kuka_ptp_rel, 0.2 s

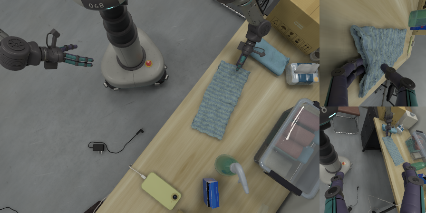R joints 144 40 44 105 -5 -58 -22, 294 -60 1085, -15 73 -66, 72 54 43, 83, tips 0 -50 96, 8 49 97, -8 49 97. L joints 71 71 34 44 41 -60 43, 303 480 778, 68 -40 -61, 46 -41 78, 23, tips 0 17 96, 8 -17 97, -8 -17 97. Torso joints 300. Camera 578 147 1755, -16 0 -99, 12 99 -2

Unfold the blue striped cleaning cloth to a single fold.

R: PTP_REL {A1 0.04, A2 0.02, A3 -0.01, A4 0.06, A5 -0.01, A6 0.03, A7 0.02}
L: PTP_REL {A1 10.36, A2 6.30, A3 -3.57, A4 7.88, A5 -8.03, A6 5.87, A7 0.55}
L: GRIP(26.2)
L: SET_thumb({thumb_x 0.0, thumb_y 2.5, thumb_z 0.0})
L: SET_index({index_x 0.0, index_y -2.2, index_z -0.1})
L: SET_middle({middle_x 0.0, middle_y -2.2, middle_z -0.1})
